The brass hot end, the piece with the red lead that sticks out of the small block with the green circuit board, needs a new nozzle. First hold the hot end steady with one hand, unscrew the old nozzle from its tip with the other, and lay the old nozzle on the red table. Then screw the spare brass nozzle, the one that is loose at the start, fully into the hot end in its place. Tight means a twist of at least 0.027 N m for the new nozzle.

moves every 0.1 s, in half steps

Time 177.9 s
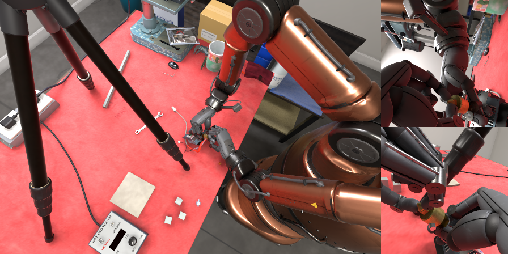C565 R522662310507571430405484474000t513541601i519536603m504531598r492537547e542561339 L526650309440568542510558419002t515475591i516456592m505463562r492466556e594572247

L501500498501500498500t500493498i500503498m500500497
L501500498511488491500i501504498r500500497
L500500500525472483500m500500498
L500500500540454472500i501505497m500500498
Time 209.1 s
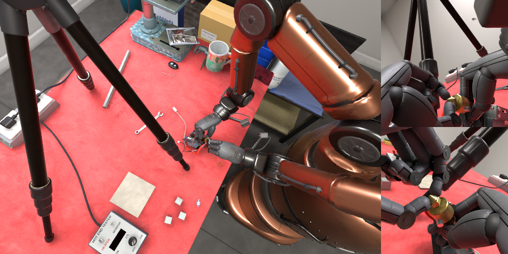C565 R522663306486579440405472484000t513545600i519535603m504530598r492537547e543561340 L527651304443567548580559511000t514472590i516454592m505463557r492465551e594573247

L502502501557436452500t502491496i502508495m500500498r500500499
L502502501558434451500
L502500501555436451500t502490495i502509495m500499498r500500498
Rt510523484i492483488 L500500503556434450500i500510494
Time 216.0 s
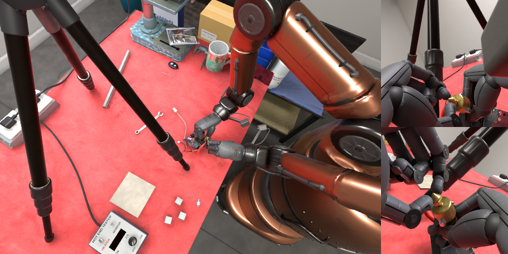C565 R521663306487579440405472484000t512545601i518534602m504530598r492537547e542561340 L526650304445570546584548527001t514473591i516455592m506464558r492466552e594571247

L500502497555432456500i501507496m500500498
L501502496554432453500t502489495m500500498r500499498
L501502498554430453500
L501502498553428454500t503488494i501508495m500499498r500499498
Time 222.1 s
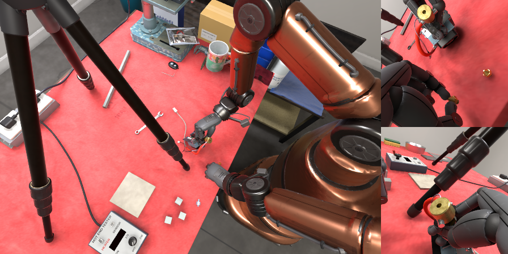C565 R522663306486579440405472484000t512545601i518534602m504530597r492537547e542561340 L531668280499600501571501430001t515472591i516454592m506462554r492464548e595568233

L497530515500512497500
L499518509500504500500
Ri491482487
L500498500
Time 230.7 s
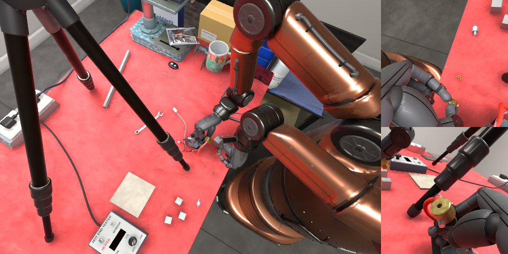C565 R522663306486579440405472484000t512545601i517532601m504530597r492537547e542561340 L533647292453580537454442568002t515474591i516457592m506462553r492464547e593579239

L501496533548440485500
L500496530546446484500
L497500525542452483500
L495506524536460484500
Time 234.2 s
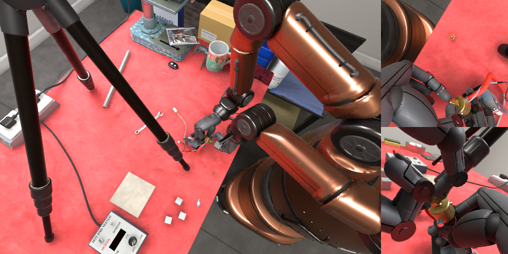C565 R522663306487579440405472484000t512545600i518533602m504530597r492537547e542561340 L529651304439567541447426541002t515474591i516457592m506462553r492464547e593584242

L496504492446572540500
L493502492445572539500
L493502492445572539500
L493500492446574540500
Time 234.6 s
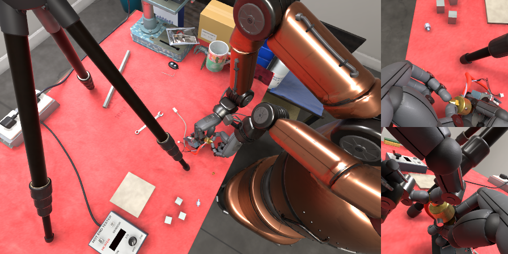C565 R521663306487579440405472484000t512545601i518534602m504530597r492537547e542561340 L528652303443568547511450586002t515474591i516457592m506462553r492464547e593576246

Ri491482487 L492500494446574540500
L491498496448572541500e502484504
Rt506519488 L491498496447572543500e501494496
L492496497447570546500
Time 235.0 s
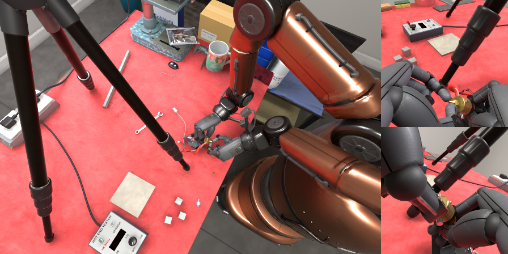C565 R521663306487579440405472484000t512545600i518534602m504530597r492537547e542561340 L527651302448570549566497575002t515474591i516457592m506462553r492464547e594571246

L493496500447570548500
L493494502447568548500
Ri491482486 L493494502446566550500
L495494504445566549500
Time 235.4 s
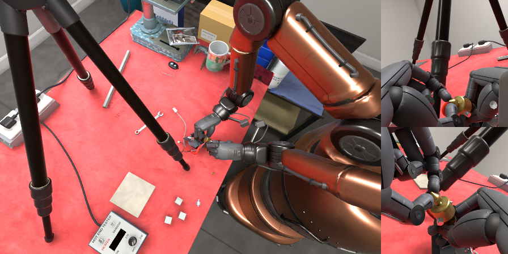C565 R521663306487579440405472484000t512545600i518533602m504530597r492537547e542561340 L526650303446570547584547526002t515474591i516457592m506462553r492464547e594570248

L496494505445566549500
L496494505445568549500t500489495i503512492e500502497
L498496506443568548500
L500496507444566546500
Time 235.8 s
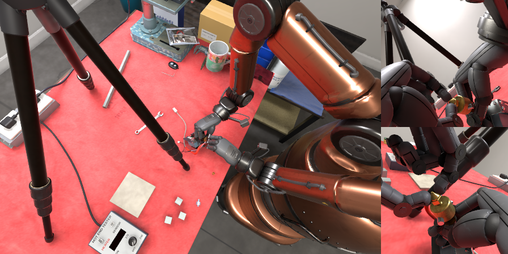C565 R521663306487579440405472484000t512545600i517532601m504530597r492537547e542561340 L526649304444570544559571461002t515474591i516457592m506462553r492464547e594570249

L501498508444568546500
L502498507443570545500
L502500504445568542500
L502500504455558534500
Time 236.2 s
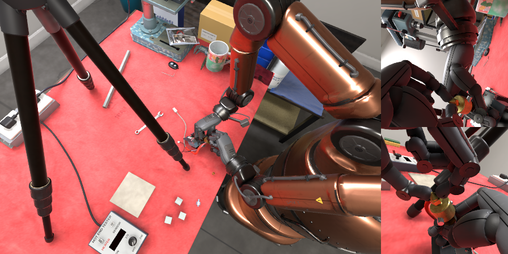C565 R521663306487579440405472484000t512545600i517532601m504530597r492537547e542561340 L526649305443570543506556417002t515474591i516457592m506462553r492464547e595569253

Ri492483487 L502502504466542527500
L500502503481524516500
hold
hold
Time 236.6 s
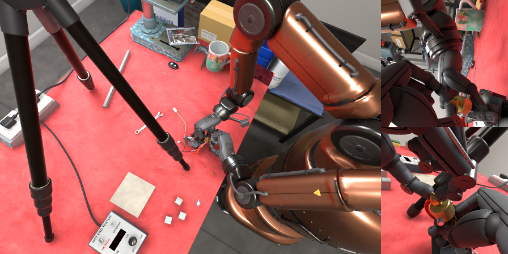C565 R521663306487579440405472484000t512545600i518533601m504530597r492537547e542561340 L527649306443570544488545412002t515474591i516457592m506462553r492464547e595569255

Lt500491496i502509493
Lt500497499i501503498
Lt500501500i500499500
Ri491482486 Lt500504500i499497500
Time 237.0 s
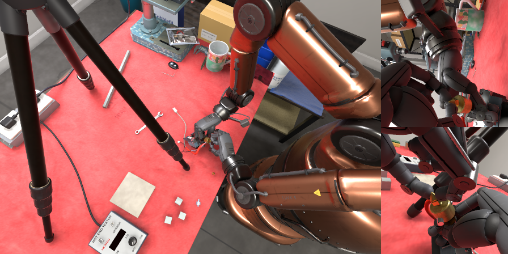C565 R522663306487579440405472484000t512545600i518533601m504530597r492537547e542561340 L527649306443570544488545412002t515475591i516457592m506462553r492464547e595569255

Lt500506500i499495500
L500500500i498488500m500501504r500501504
Lt500499500i499491500m500500505r500502505
Ri491482486 Lt500496500r500502506
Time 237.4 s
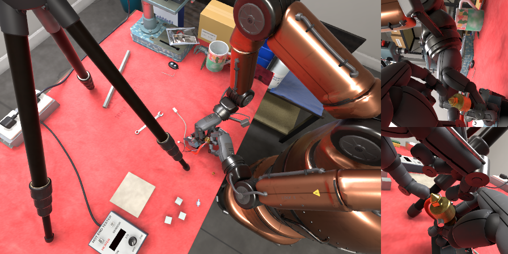C565 R522663306487579440405472484000t512545600i517532601m504529597r492537547e542561340 L527649306443570544488545412011t515479591i515446592m506463557r492465551e595569255

L500498500501498498500t500495499i500499500m499500505r500501504
L501502496513484489500m499501504r500500503
Ri491481485 L500504493527466480500m500501504r500500502
L499504492540450469500m500500502
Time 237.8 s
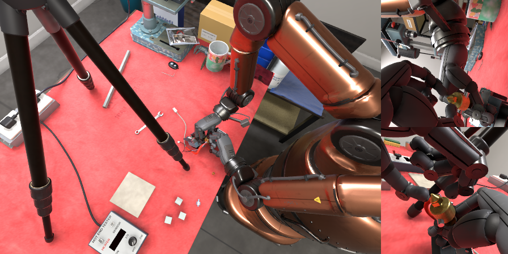C565 R522663306487579440405472484000t512545600i518532601m504529597r492537547e542561340 L526650305443570543509557419007t515475590i515446592m505464561r492466555e595569253

L499500494551438460500e497502473
L501500496556432457500
L501500496556432457500
L501502496556430454500
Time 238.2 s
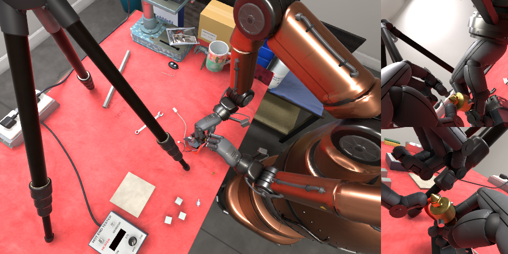C565 R522663306486579440405472484000t512545600i517532601m504529597r492537547e542561340 L526650304444570545562571466007t515474590i515446592m505463562r492466555e594570247

Ri491481484 L500502497556432454500
L500502497556434454500
L501502496556434454500
Rt507520488 L502502497554434453500
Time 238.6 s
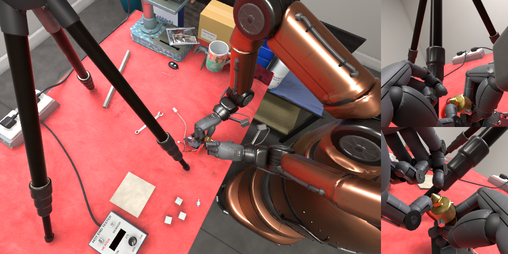C565 R522663306486579440405472484000t512545600i517531601m504529597r492537547e542561340 L526650303446570547584549523008t514475590i515446592m505463562r492466555e593572244

L502502497554434450500
L502502497554432450500t500499500
L503502500550430452500
L503500500550428452500
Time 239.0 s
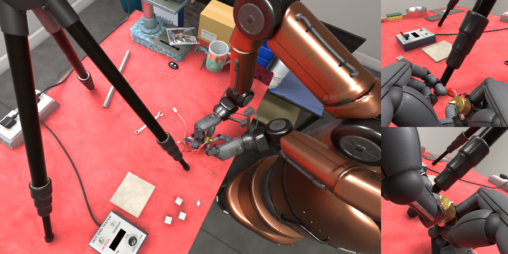C565 R521663306487579440405472484000t512545600i517531601m504529597r492537547e542561340 L527651303447570549567499574008t514475590i515446592m505463562r492466555e593573244

Ri491481485 L503500500549428454500
L503502500549428456500
L503502502549426456500t501498500
Ri490480483 L503500502549426456500
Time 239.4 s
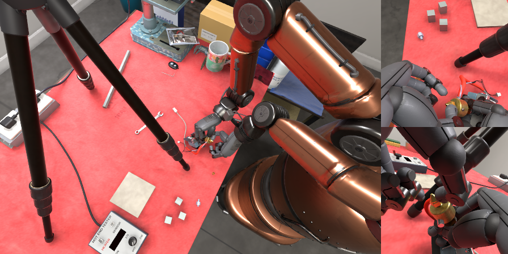C565 R522663306487579440405472484000t512544601i518533602m504529597r492537547e542561340 L527651303445570545504448585008t514475591i515446592m505463562r492466555e593578245

L503500502552428456500
L503500502553430457500
Ri491481484 L502500504552432459500
L502498504543444465500
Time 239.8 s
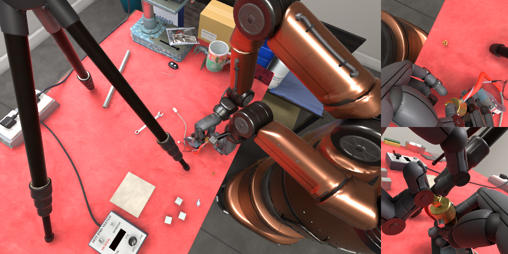C565 R522663306487579440405472484000t512544601i517531601m504529597r492537547e542561340 L528651304443570543447429546006t515474591i515446592m505463562r492466555e593585244

L500498503533458475500
L500500500518478486500t500501500
hold
L502500501500500500500
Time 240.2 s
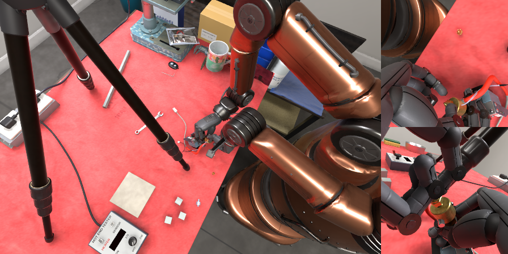C565 R522663306486579440405472484000t512544601i517531601m504529597r492537547e542561340 L528651304444570544435430529007t515474591i515446592m505463562r492466555e593588243

hold
hold
L499498502505494496500
L500498503510488490500
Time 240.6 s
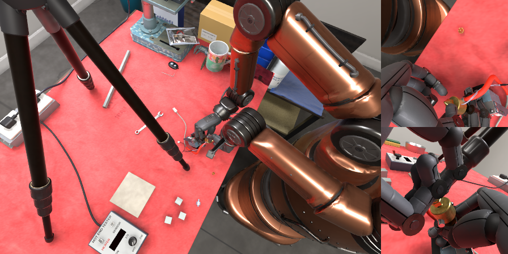C565 R522663306486579440405472484000t512544601i517531601m504529597r492537547e542561340 L528651304444570544433431525007t515475591i515446592m505463562r492466555e593588243

L502500504512484487500
L502500504513486489500e500498500
L502498501508492493500
hold
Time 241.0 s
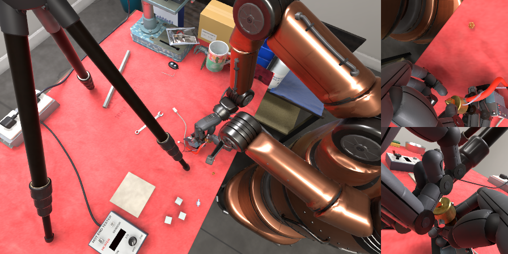C565 R522663306486579440405472484000t512544601i517531601m504529597r492537547e542561341 L528651305445571544426434515007t515475591i515446592m505463562r492466555e593588243

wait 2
Lt500496500i501505500
L502500501498502503500
L501502498487516511500t500496500i500505500
L501502496475534521500t500502500i500505500
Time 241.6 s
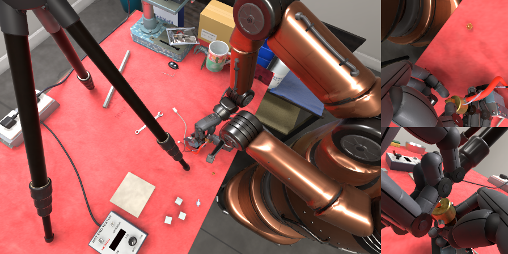C565 R522663306486579440405472484000t512544601i517531601m504529597r492537547e542561341 L528651305445571544429432521003t515472591i516451592m505463562r492466555e593588244

L500502497462552532500i500505500
Ri491482485 L500502497452564539500i501505500
L498502496448570541500t500499499i500501499
L496500495448572544500t500495498i501503498
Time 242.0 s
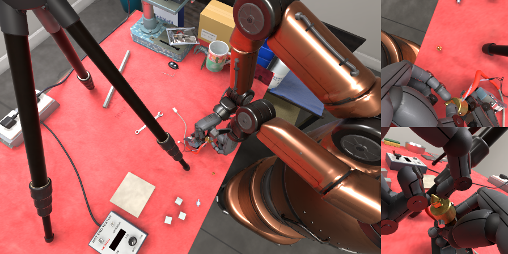C565 R522663306486579440405472484000t512544601i517531601m504529597r492537547e542561341 L528652304446571545470434569003t515475591i516455592m505463562r492466555e593581246

L496500495449572542500m500500498r500500498e503468502
L496500495451572541500t500494498i501503498m500500497
Rt506524484i495490494 L496500495451574544500t500494498i501504498r500500497
L495500496453574545500t500493498m500500497
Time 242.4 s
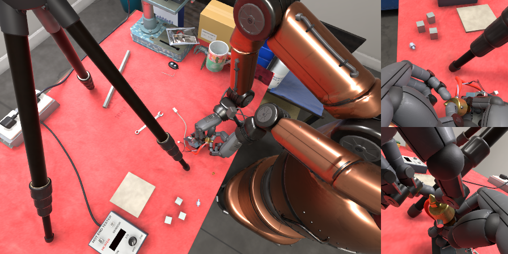C565 R522663306486579440405472484000t512545601i518533602m504529597r492537547e542561340 L527651303448571547534466588002t516474591i517455591m505463559r492466553e593573247

Rt506521486i493486490 L495500496453572545500t500492497i500505498r500500498e502484497
Rt506520487i491482488 L495498496451572546500t500491496i500505497m500500498r500499498
R502498501 L496498499453568547500i500506497m500500498
L496498499449568550500t499490495i501506496m500500498r500499498
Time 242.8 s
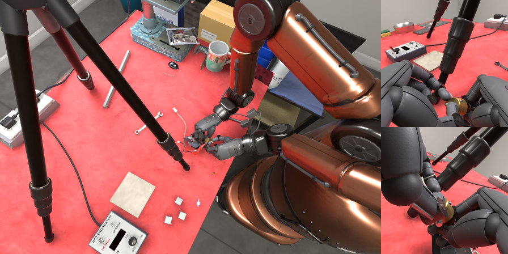C565 R522663306486579441405472484000t512545600i519535603m504529597r492537547e542561340 L526651304449571549579516559002t516474591i516456591m505463557r492465551e594570247

L496498499449566550500i501507496
L496496499449566550500t499489494i502508495m500500498r500499498
L496496502446566550500
L496496502446566550500t499488494i502509494
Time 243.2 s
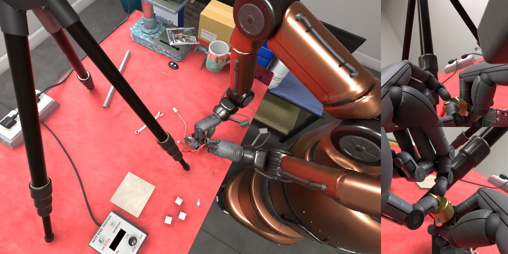C565 R521663306486579441405472484000t512545600i519534603m504529597r492537547e542561340 L526650304447571546580560500002t516474591i516455591m505463555r492464549e594570248

L496496502446568547500
Ri491482487 L496496502447568546500t499487494m500499499r500500499
L496496502447568546500
Rt507520488 L498496503448566544500
